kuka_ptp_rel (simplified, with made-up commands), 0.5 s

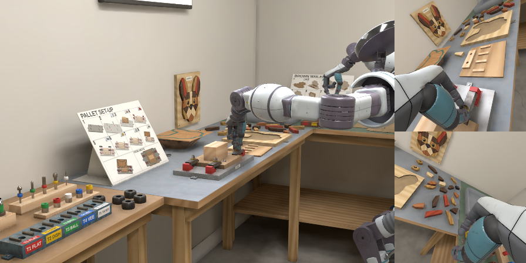R joints -28 98 90 135 81 -84 53, 569 -333 224, -1 0 -100, 100 -1 -1, 14, tips 22 34 153, 23 82 155, 8 55 93. L joints 119 103 -82 115 105 -55 -22, 558 552 74, 1 0 -100, -87 50 -1, 2, tips 27 -43 153, 24 -75 155, 9 -56 79. Torso joints 287. Base. Camera -807 2355 555, 65 -74 -18, -75 -66 -1

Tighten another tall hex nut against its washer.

R: PTP_REL {A1 0.05, A2 -0.01, A3 0.04, A4 0.08, A5 0.03, A6 -0.06, A7 0.05}
R: GRIP(14.0)
L: PTP_REL {A1 0.64, A2 2.10, A3 5.48, A4 -0.48, A5 -1.44, A6 -4.48, A7 7.08}
L: GRIP(8.0)
L: SET_thumb({thumb_x -1.9, thumb_y 6.9, thumb_z 0.4})
L: SET_index({index_x -0.9, index_y -6.3, index_z -0.2})
L: SET_middle({middle_x 0.0, middle_y 1.7, middle_z 3.7})
